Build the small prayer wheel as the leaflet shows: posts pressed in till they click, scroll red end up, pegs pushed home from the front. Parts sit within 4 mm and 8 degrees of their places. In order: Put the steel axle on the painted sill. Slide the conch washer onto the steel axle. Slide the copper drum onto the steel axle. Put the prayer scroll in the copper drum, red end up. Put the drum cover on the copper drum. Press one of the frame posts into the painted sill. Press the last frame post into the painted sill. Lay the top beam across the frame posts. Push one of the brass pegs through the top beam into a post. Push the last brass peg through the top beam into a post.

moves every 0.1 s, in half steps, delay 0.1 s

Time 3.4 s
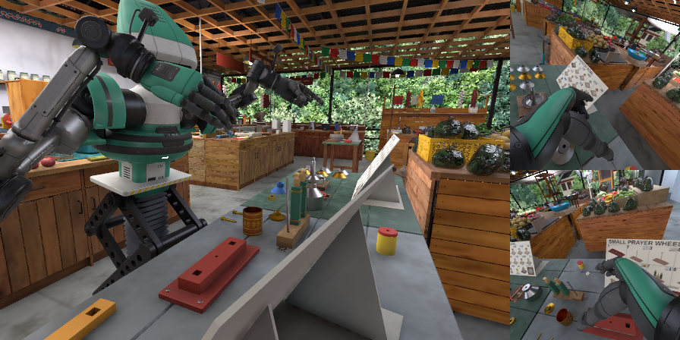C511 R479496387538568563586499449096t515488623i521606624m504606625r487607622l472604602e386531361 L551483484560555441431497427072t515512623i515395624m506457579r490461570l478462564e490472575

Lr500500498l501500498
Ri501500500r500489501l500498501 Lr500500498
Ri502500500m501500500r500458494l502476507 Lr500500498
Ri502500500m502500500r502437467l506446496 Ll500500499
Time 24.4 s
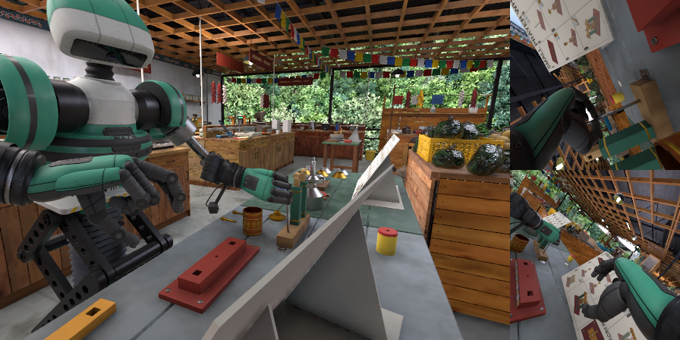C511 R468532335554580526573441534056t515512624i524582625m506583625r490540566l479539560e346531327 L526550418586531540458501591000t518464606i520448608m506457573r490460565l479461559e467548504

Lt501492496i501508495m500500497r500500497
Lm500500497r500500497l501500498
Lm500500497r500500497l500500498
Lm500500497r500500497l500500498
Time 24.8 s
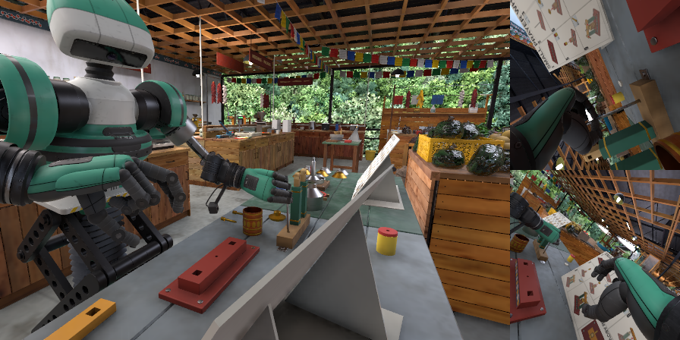C511 R468532335554580526573441534056t515512624i524582625m506583625r490540566l479539560e346531327 L526550418586531540458501591000t518464606i519448608m506457569r490460562l479460556e467548504

Lt500494497i501506496
L501500502t500498499i500502499m500500501r500500501l501500500
Lt500501500i500499500l500500501
L504500502502498499500t500502500
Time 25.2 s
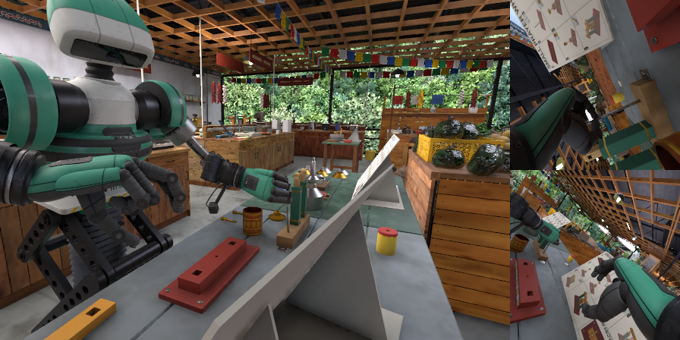C511 R468532335554580526573441534056t515512624i524582625m506583625r490540566l479539560e346531327 L526550419586531540458501591000t517464606i519448608m506457568r490460560l479460555e467548504

Lt500503500i500498500l500500501
L503500501t500505500i499492500m500500502r500500502l501500501
Li499492500l501501502
L501498502t500501500m500500502r500500502l500501503
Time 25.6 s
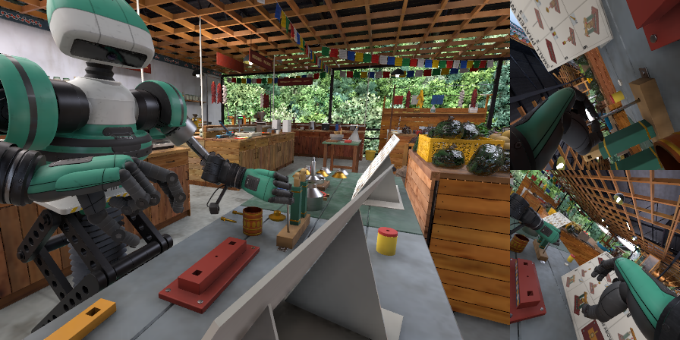C511 R468532335554580526573441534056t515512624i524582625m506583625r490540566l479539560e346531327 L526550419586530541457501590003t517468606i519442608m506457570r490460562l479460556e467548504

L501498502m500500502r500500502l500500502
Lm500500502r500500502l500500502
Lm500500502r500500502
Lm500500502
Lt500495501i500505500
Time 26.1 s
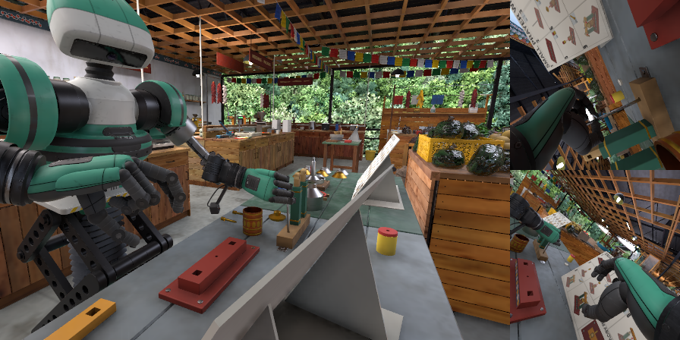C511 R468532335554580526573441534056t515512624i524582625m506583625r490540566l479539560e346531327 L526550419586530541457501590005t517468606i518438608m506457573r490460565l479461559e467548504

hold
Lt500496500i501505500
Li501506500
hold
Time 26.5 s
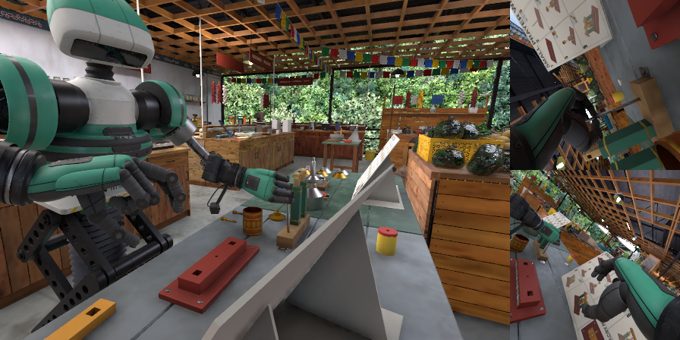C511 R468532335554580526573441534056t515512624i524582625m506583625r490540566l479539560e346531327 L526550419586530541457501590000t517463607i519443608m506457574r490460566l479461559e467548504

Lt500502499i500501499
Lt500498498i500502497m500500499r500499499l500500499
Lt501495496i501505496m500500497r500500497l501500497
Lt501494496i501506496
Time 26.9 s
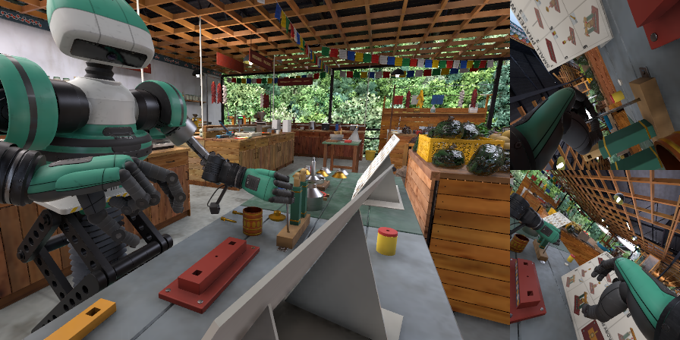C511 R468532335554580526573441534056t515512624i524582625m506583625r490540566l479539560e346531327 L526550419586530541457501590000t517464606i519446607m506457573r490460565l479461559e467548504

Lt501493497i501507497m500500497r500500497l501499497
Lm500500497r500500497l501500498
Lm500500497r500500497l500500498
Lm500500497r500500497l500500498
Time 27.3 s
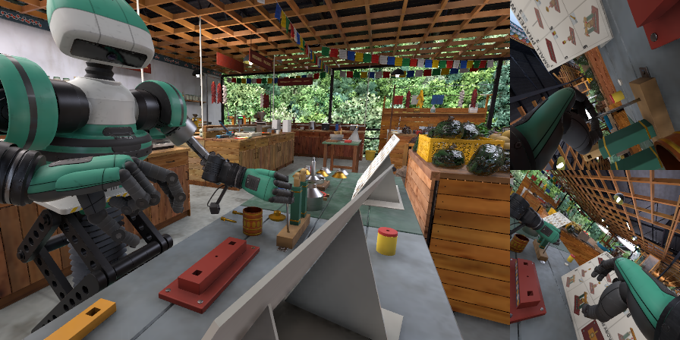C511 R468532335554580526573441534056t515512624i524582625m506583625r490540566l479539560e346531327 L526550419586530541457501590000t518463605i519447607m506457569r490460561l479461555e467548504

Lm500500497r500500497l500500498
L503494505
L505488508m500500497r499499498l500499498
L505480508
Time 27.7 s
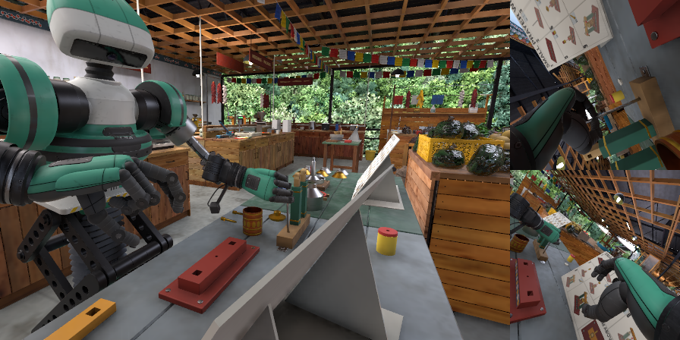C511 R468532335554580526573441534056t515512624i524582625m506583625r490540566l479539560e346531327 L527549420586530541457501590000t518463605i519447607m507457566r491460558l479461553e467548504

L502478506t500493497i501507496m500499498
L499484503r500499499l500499499
L501492502m500499499
L500498500m500499499r500498499l500499499
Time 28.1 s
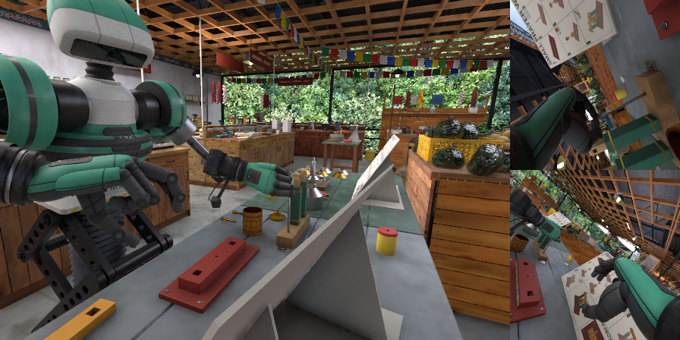C511 R468532335554580526573441534056t515512624i524582625m506583625r490540566l479539560e346531327 L527546420586530541457501590000t518463606i519447608m507456564r490459557l478459551e468547505

hold
hold
L500490500
L500482500
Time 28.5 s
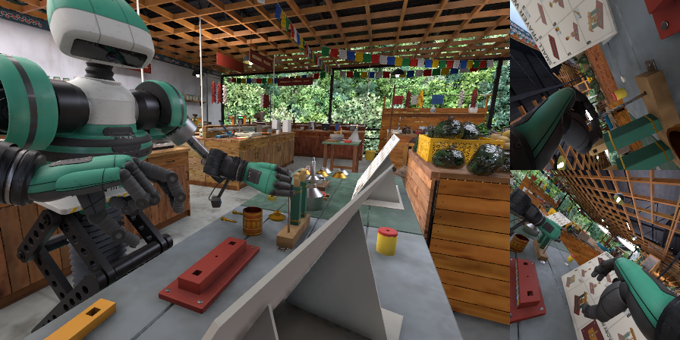C511 R468532335554580526573441534056t515512624i524582625m506583625r490540566l479539560e346531327 L527546420586530541457501590000t518463606i519447608m507455563r490457556l478458551e468547505

L500484500
hold
hold
L500482500e511492498
L496464498
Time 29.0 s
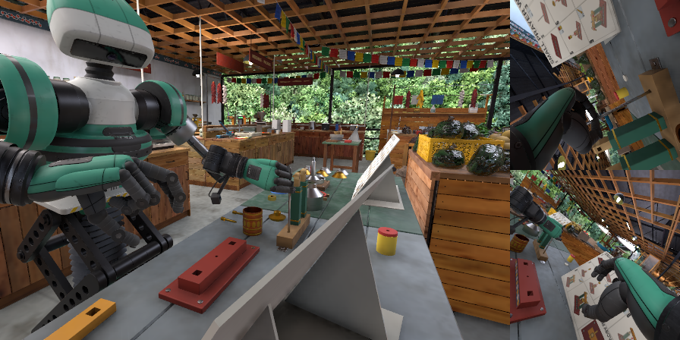C511 R468532335554580526573441534056t515512624i524582625m506583625r490540566l479539560e346531327 L527544420586530541457501590000t518463606i519447608m507455563r490457556l478458551e469546504

L479458482500502500500
L456468464501506502500
R500500500 L432480446501508502500
L420486434500508500500
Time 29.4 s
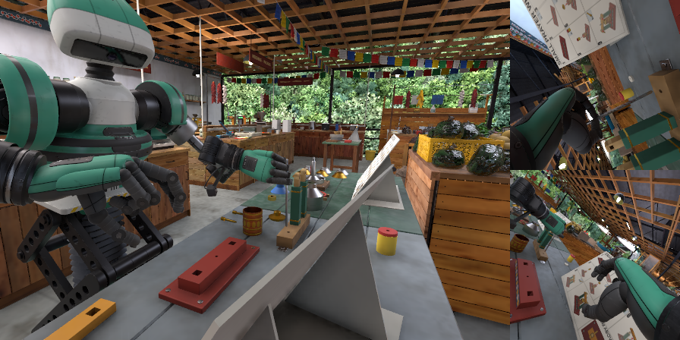C511 R468532335553581526573441534056t515512624i524582625m506583625r490540566l479539560e346531327 L523537417587531539459500591000t518463606i519447608m507455563r490457556l478458551e471546500

L412492428500510500500
L412494428500510500500
L412494428500510500500e487514423
L412496428500510500500e485510420
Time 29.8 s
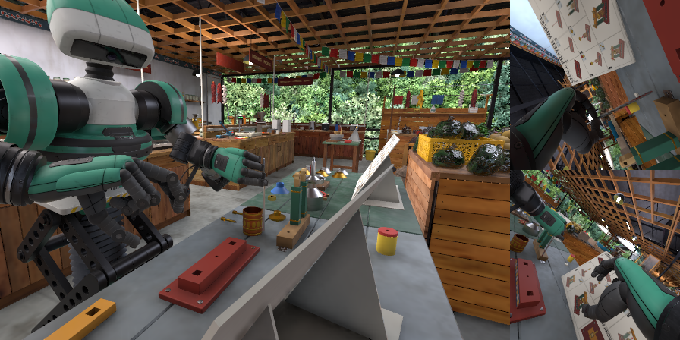C511 R468532335553581526573441534056t515512624i524582625m506583625r490540566l479539560e347531326 L507535403589531533465500594000t518463606i519447608m507455563r490457556l478458551e469550486

L413498430500510500500e480508423
L418500434500508500500e476506428
L432508446500508500500
L449516461500506500500
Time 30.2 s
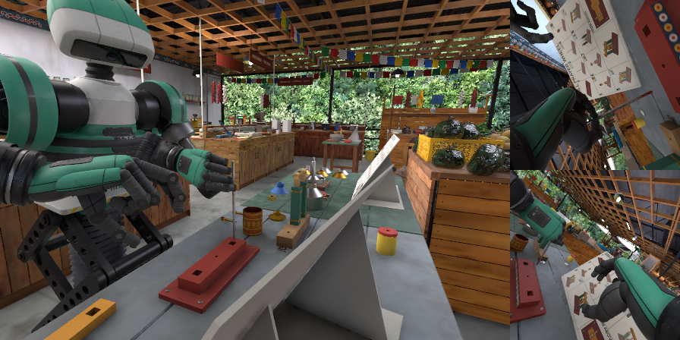C511 R468532335553581526573441534056t515512624i524582625m506583625r490540566l479539560e347531326 L490535389591531528471501596000t518463606i519447608m507455563r490457556l478458551e465552470

L473514479
L490506492
hold
hold
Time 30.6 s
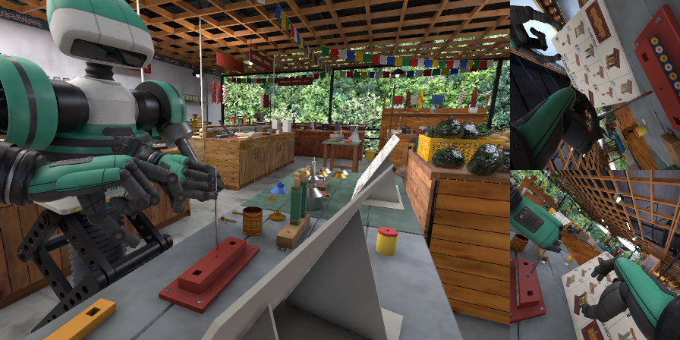C511 R468532335553580526573441534056t515512624i524582625m506583625r490540566l479539560e347531327 L483537383592530525473501596000t518463606i519447608m507455563r490457556l478458551e462553465

hold
L497508499503502501500
L494514499507502500500
L497512499506500501500
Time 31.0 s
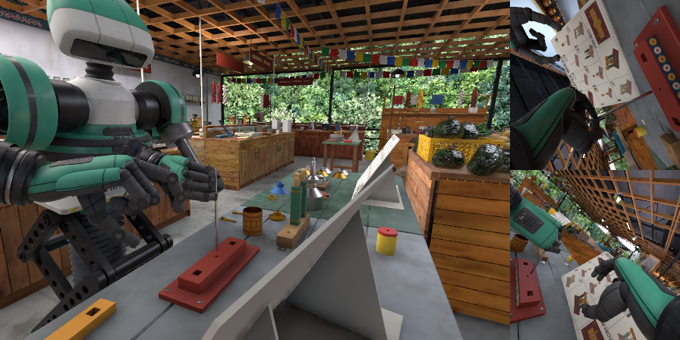C511 R468532335554580526573441534056t515512624i524582625m506583625r490540566l479539560e347531327 L483538383592530525474499597000t518463606i519447608m507455563r490457556l478458551e462553466

L499504498
L500500500
hold
hold
hold
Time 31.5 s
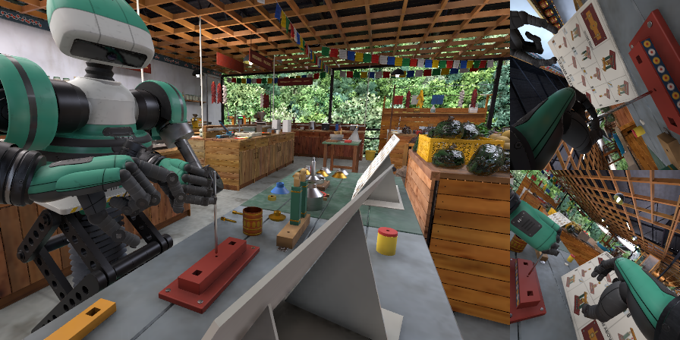C511 R468532335554580526573441534056t515512624i524582625m506583625r490540566l479539560e347531327 L483539383592530526474498596000t518463606i519447608m507455563r490457556l478458551e461553465

L500500500
L500502500502500499500
L499506498
L499506498
L500508500
L500506500
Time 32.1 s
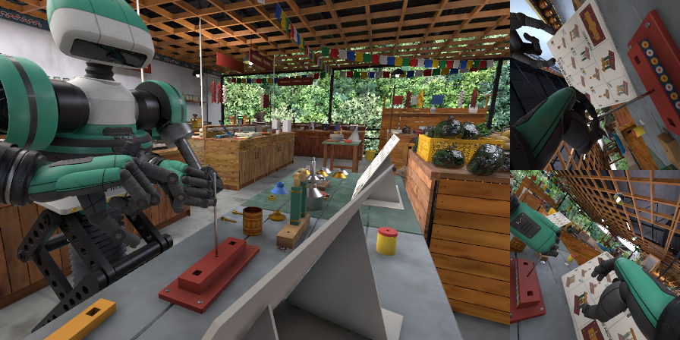C511 R468532335554580526573441534056t515512624i524582625m506583625r490540566l479539560e347531327 L483540383592530526474497596000t518463606i519447608m507455563r490457556l478458551e461553465

L500508500
L500506500
L498508501
L498508501
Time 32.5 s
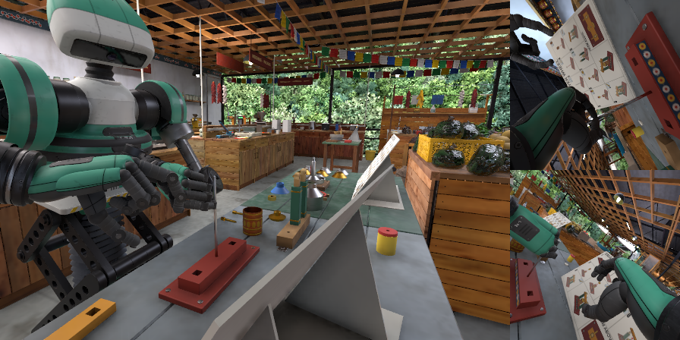C511 R468532335554580526573441534056t515512624i524582625m506583625r490540566l479539560e347531327 L483542383592530526474497596000t518463606i519447608m507455563r490457556l478458551e461554466

L500510500
L501510502
L501510502
L500510500
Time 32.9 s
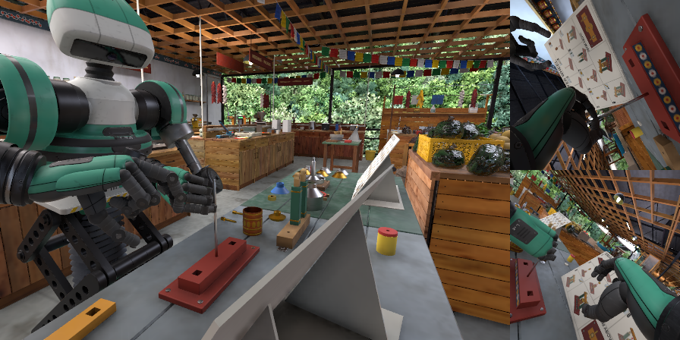C511 R468532335554580526573441534056t515512624i524582625m506583625r490540566l479539560e347531327 L483544383592530526474497596000t518463606i519447608m507455563r490457556l478458551e461554467

L500512500
L498512501
L498510501
L500506500
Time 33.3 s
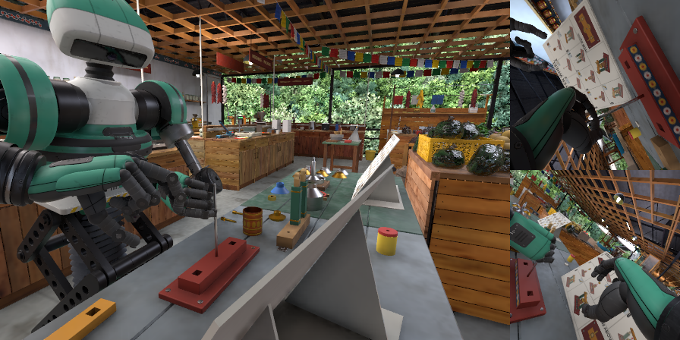C511 R468532335554580526573441534056t515512624i524582625m506583625r490540566l479539560e347531327 L483546383592530526474497596000t518463606i519447608m507455563r490457556l478458551e460555468

hold
L500500500
hold
hold
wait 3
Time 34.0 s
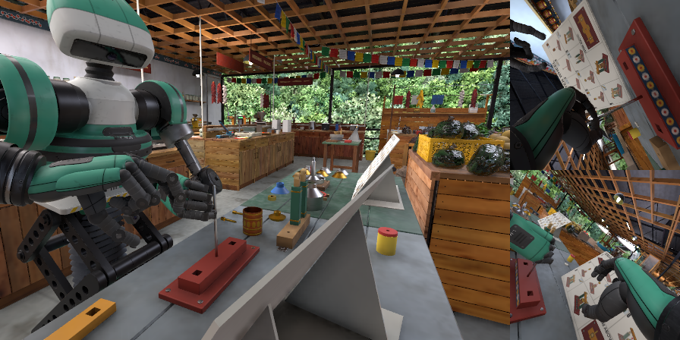C511 R468532335554580526573441534056t515512624i524582625m506583625r490540566l479539560e347531327 L483547383592530526474497596000t518463606i519447608m507455563r490457556l478458551e460555468

Lt500495498i501506497
Lt500498499i500502499
Lt500501500i500499500
Li500498500
Lt500502500i500498500
Lt500505500i499494500m500501502r500501502l500501501
Lt500509501i499489500m500501506r500501504l500501504
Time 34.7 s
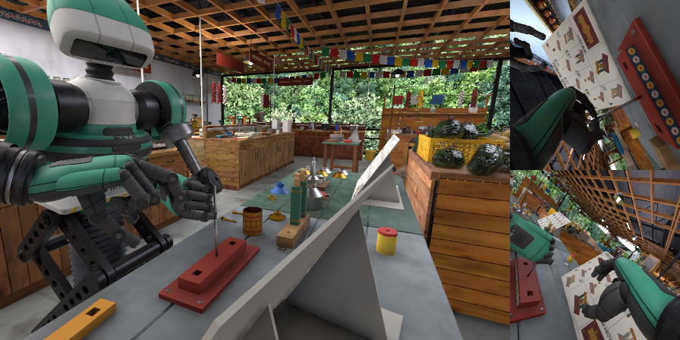C511 R468532335554580526573441534056t515512624i524582625m506583625r490540566l479539560e347531327 L483547383592530526474497596000t518464606i519445608m507455563r490457556l478458551e460555468

Lm500502507l500501503
Lt500504500i499494500m500501507r500501506l501501505
Lm500500505
Lm500499504r500501505l500500503
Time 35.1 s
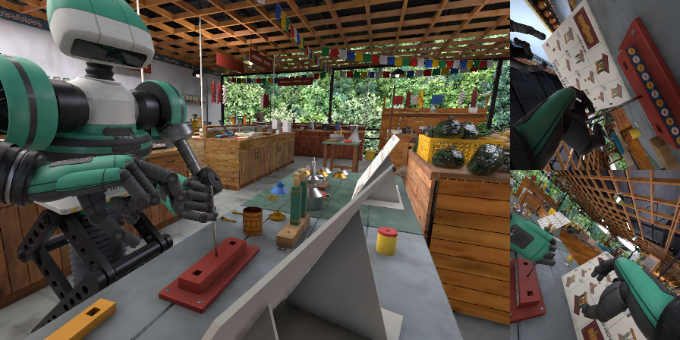C511 R468532335554580526573441534056t515512624i524582625m506583625r490540566l479539560e347531327 L483547383592530526474497596011t518472607i518435608m507457571r490459562l478460556e460555468

Lr500500502l500500502
Lr500500502
hold
Ll501500501
hold
L485492495t499505500i499495499l500501501
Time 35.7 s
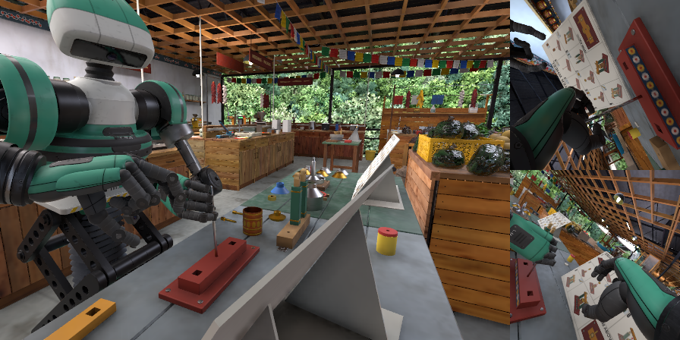C511 R468532335554580526573441534056t515512624i524582625m506583625r490540566l479539560e347531327 L483547383592530526474497596012t518472606i517434608m507456574r490459566l479460559e460555468

L459480488498498501500t499509500i499489500
L453460485490494504500t498509500
L473440491481486507500t499506500
L501428497473480510500e498482452
